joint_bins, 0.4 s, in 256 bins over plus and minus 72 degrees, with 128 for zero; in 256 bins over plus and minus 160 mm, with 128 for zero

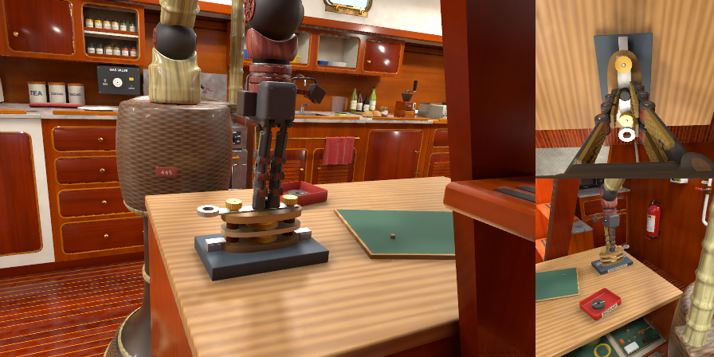R joints -21 37 26 70 0 47 93, 673 242 109, 0 -1 -100, 95 31 -1, 17. Torso joints 328. Base. Camera 1246 190 285, -96 10 -25, 9 99 6

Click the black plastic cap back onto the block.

128 129 124 131 128 127 128 71 128 128 128 128
